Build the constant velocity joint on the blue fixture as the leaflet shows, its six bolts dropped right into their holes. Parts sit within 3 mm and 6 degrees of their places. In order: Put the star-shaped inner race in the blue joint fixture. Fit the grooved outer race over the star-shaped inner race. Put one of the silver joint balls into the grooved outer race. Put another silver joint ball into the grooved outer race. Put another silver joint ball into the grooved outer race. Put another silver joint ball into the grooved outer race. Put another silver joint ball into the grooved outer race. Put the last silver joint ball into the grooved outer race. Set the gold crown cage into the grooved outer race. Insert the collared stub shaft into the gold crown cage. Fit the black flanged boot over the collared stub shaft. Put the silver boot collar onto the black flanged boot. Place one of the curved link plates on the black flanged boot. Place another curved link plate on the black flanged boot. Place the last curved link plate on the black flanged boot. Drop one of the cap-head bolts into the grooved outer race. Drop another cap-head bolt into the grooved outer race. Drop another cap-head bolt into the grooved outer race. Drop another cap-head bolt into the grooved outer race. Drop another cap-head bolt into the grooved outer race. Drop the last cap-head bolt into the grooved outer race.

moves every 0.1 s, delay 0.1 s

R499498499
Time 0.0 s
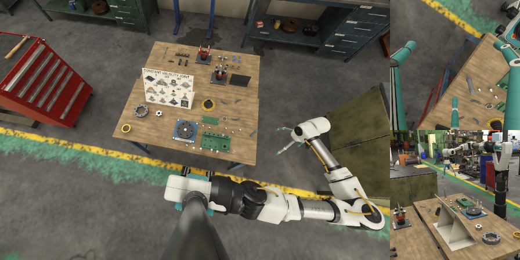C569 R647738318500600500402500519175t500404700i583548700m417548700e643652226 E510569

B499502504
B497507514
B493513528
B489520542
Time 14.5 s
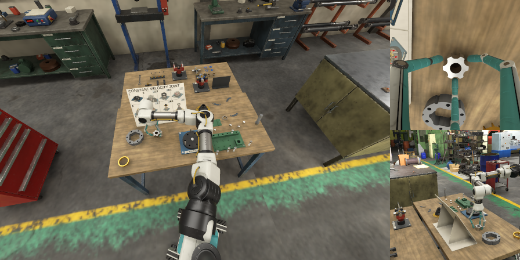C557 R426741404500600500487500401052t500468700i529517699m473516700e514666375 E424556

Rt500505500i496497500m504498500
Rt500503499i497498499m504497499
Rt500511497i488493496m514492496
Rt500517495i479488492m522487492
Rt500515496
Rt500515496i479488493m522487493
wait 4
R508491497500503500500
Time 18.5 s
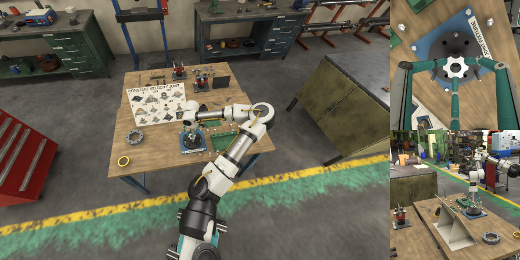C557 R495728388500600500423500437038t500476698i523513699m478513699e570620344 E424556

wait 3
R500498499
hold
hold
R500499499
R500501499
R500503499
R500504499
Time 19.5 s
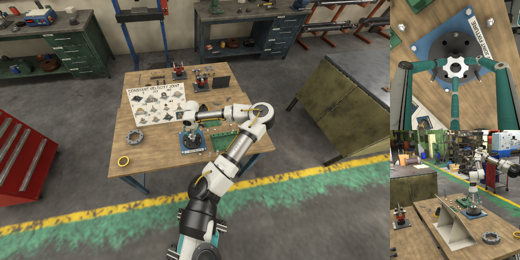C557 R495729388500600500423500437038t500476698i523513699m478513699e569620344 E424556

R500505498
R500505498
R500504498
R500502499
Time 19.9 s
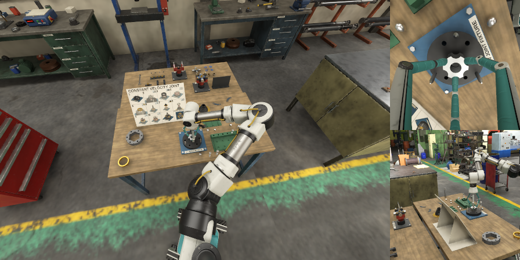C557 R495731388500600500423499437038t500476698i523513699m478513699e569621345 E424556

hold
Ri479488493m522488492
hold
hold
R500498499
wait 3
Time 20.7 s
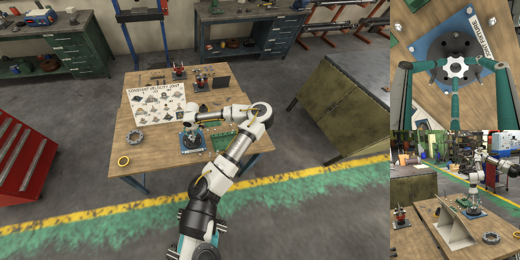C557 R495731388500600500423499437038t500476698i523513699m479513699e569621345 E424556

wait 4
R500499499t500510498i484492496m516491495
Rt500503499i495498499m505497499
Rt500499500i501500500m499500500
Rt500499500i501501500m499501500
Rt500498500i501501500m499501500
Rt500498500i502501500m498501500
Rt500494500i505503500m494503500
Rt500493501i505503500m493503500
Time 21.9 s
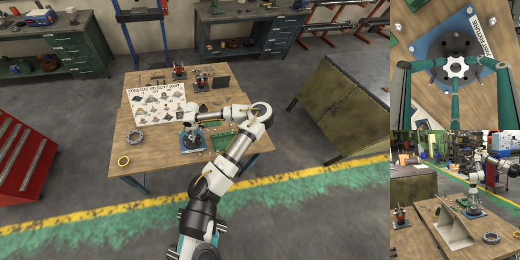C557 R495731389500600500423500437048t500471699i527516700m474516700e569621345 E424556

Rt500494501
hold
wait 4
R500489498
R498478499
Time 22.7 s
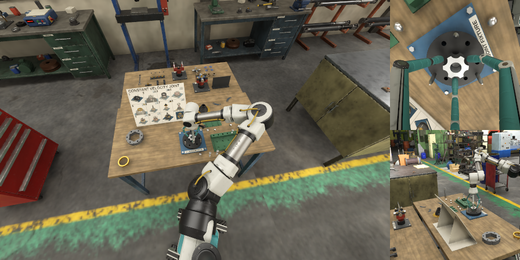C557 R495731389500600500423500437057t500465700i531517700m469518700e569620345 E424556

R489466499
R477461500t500497500i502501500m498501500
R460468501t500492500i507504500m493504500
R445479502t500487500i511507500m489506500
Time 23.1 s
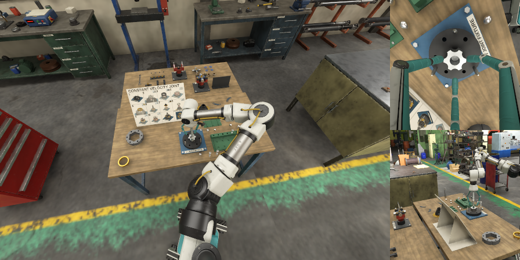C556 R491721389499600500423500437061t500463700i532518700m468518700e567620346 E424556

R435491503t500484500i514508500m486508500
R431500503t500484500i514508500m485508500
R429505503500501500500t500484500i515508500m485509500
R429507502t500484500i515509500m485509500e448547541
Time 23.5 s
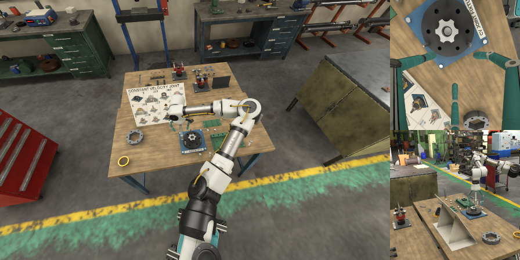C557 R471718390500600500423500437101t500443700i549528700m451528700e553628359 E424556

R429508502t500484500i515509500m486509500
R430508502t500485500i513508500m487507500
R431508502
R430508502
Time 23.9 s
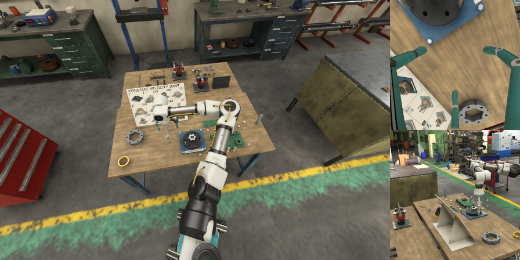C557 R448721392500600499422500437144t500421700i568539700m432539700e535646371 E424556

R430508502501501501500
R430508502
R431507502501501500500
R431507501
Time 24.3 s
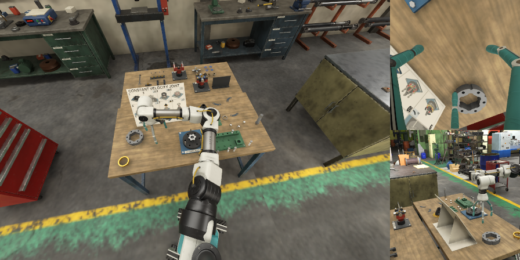C557 R426724393500600499422499438148t500419700i570540700m430540700e512668374 E424556

R430507501e420536487
R430508501e421524483
R432508502
R437509502
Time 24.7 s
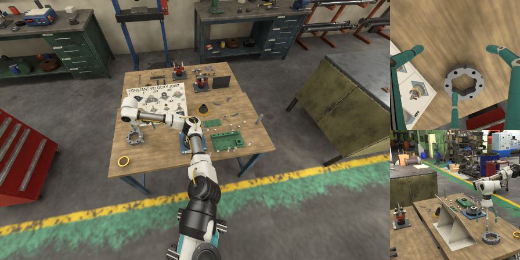C557 R403727395500600499421500438148t500419700i570540700m430540700e486678370 E424556

R450512501
R466514500501501501500
R482510500
hold
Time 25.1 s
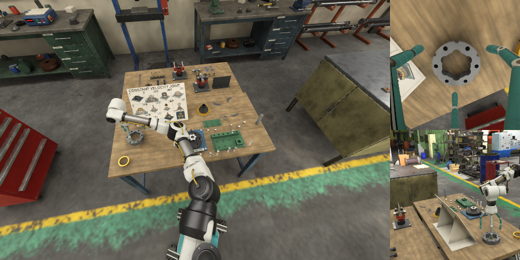C557 R388732396501600499421500438148t500419700i570540700m430540700e472679365 E424556

R498501499
R500499499501500500500
hold
hold
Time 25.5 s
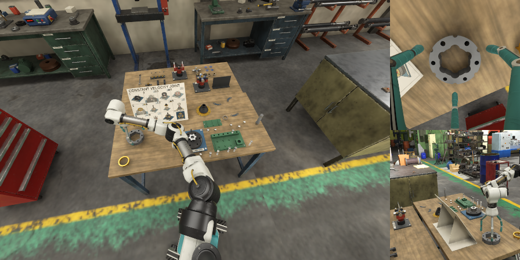C557 R386733396500600500421500439148t500419700i570540700m430540700e471679364 E424556

hold
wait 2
R502498498
hold
hold
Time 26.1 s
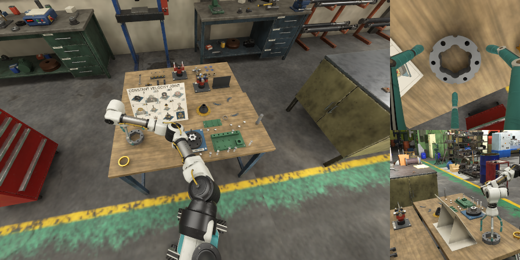C557 R387733396500600500421500439148t500419700i570540700m430540700e472679364 E424556

hold
hold
R502507499
R503515499
R503520499
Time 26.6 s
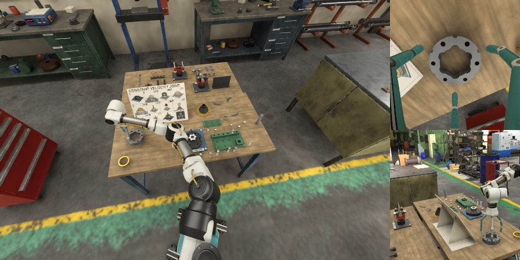C557 R387735396500600500421500439148t500419700i570540700m430540700e472680364 E424556

R502520499
R501513499500500501500
hold
hold
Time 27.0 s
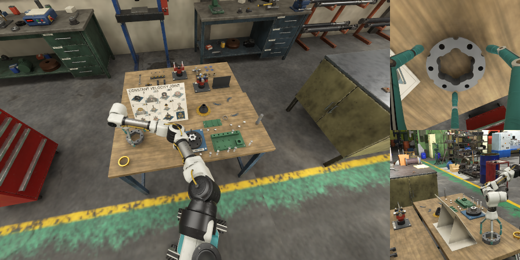C557 R387740396500600500421500439148t500419700i570540700m430540700e473682364 E424556

Rt500501500i499499500m501500500
Rt500507500i494496500m506497500
Rt500511500i491495500m509495500
Rt500510500i491495500m509495500
Rt500510500i491495500m509495500
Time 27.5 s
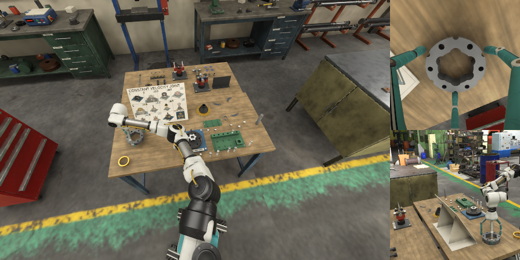C557 R387740396500600500421500439131t500429700i562536700m438536700e473682364 E424556

Rt500504500i499500500m501500500
Rt500509500i488493500m513493500
Rt500523499i469482498m532481498
Rt500540495i449470491m552469491
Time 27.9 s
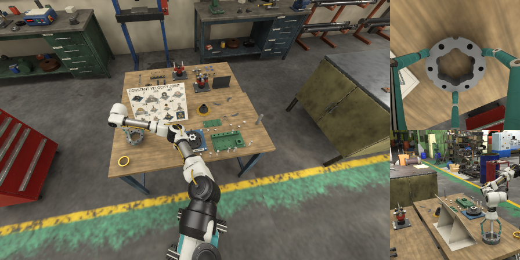C557 R387740396500600500421500439116t500437700i556533700m444533700e473682364 E424556

Rt500542494i446468489m554468489
Rt500536496i452471492m548471492
Rt500529498i460475495m540474495
Rt500523499i467478497m533478497
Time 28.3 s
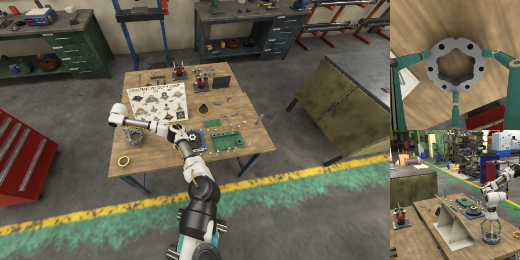C557 R387740396499600500421499439113t500439699i555533700m445533700e474683364 E424556

Rt500519500i472481498m528481498
Rt500517500i474483499m526482499
Ri475484499m525483499
Rt500519499i473483498m526483498
Rt500521499i471482498m529481498
Ri471481498
Ri472482498m528481498
Rt500520499m527482498
R505494498
R512486498i473482498
R526480497
R543474496t500518500i475482499m526483499
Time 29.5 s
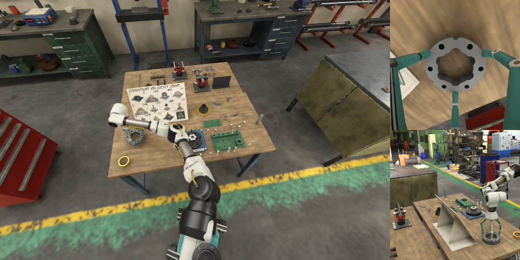C557 R389740395500600500421500439113t500438699i554533700m445532700e478682365 E424556

R556471495
R563466494500499500500
R566469494t500525499i468480497m532480497
R566471494t500531498i462477495m537477495
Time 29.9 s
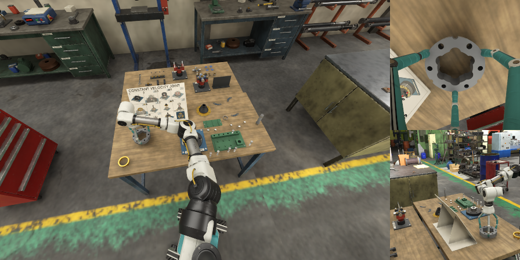C557 R406734394500600500421500438113t500437699i555531700m445532700e497678371 E424556

R567474493t500532497i460476494m539476494
R567476493i461476494
R567476493t500530498i462476495m538477495
R567477494t500528498i465477495m536477495
